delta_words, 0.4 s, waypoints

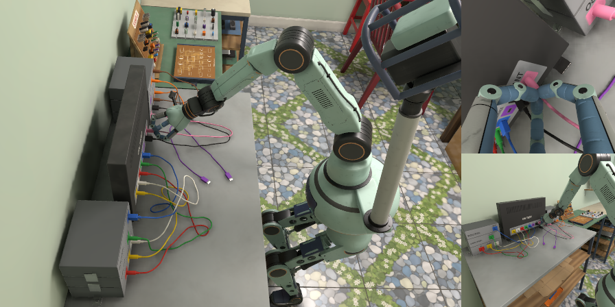R -176 1048 1068, -76 65 -2, 65 76 3, 1, tips 0 -7 131, 9 3 134, -8 3 134. Base. Camera 1123, 7 73 68, 100 -9 0

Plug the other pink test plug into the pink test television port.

R right 5 up 1 near 1 tipaway 0 open 21t500489502i508507499m491508498 B500500500
